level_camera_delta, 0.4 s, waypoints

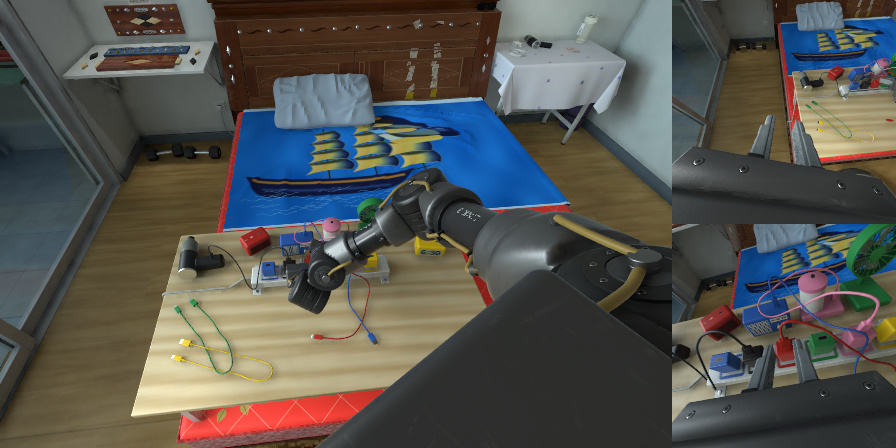R -73 734 521, -8 59 80, 99 0 11, 25. L -568 454 162, -2 62 78, 97 19 -13, 25. Base. Head -35 48. Camera 1601, 0 74 67, 100 0 0

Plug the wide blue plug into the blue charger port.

R503469479500500500500 L500500500500500500500 B500500500
